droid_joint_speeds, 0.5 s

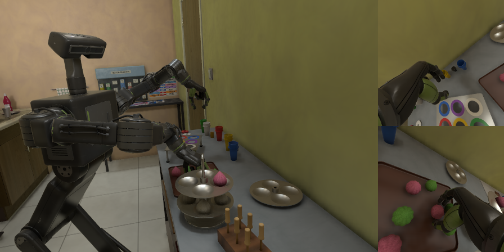R joints 89 6 -106 103 48 -82 104, 449 64 33, 0 0 -100, 100 0 0, 50, tips 15 14 124, 24 80 125, 6 79 125, -10 41 66, -22 39 60. L joints 138 77 -112 122 79 -88 61, 420 358 271, 0 0 -100, -94 -34 0, 32, tips 15 -23 124, 24 -70 125, 6 -70 125, -10 -40 66, -22 -39 60. Torso joints 410. Base. Camera 645 -784 479, -23 94 -25, 97 22 -7

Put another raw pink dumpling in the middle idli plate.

[0.00, 0.00, 0.00, 0.00, 0.00, 0.00, 0.00, 0.61, 0.000, 0.016, 0.000, -0.001, -0.015, 0.000, 0.000, -0.012, 0.000, 0.000, 0.000, 0.000, 0.000, 0.000, 0.000, 0.00, 0.00, 0.00, 0.00, 0.00, 0.00, 0.00, 0.67, 0.000, 0.000, 0.000, 0.000, 0.000, 0.000, 0.000, 0.000, 0.000, 0.000, 0.000, 0.000, 0.000, 0.000, 0.000, 0.000, 0.000, 0.000, 0.000]
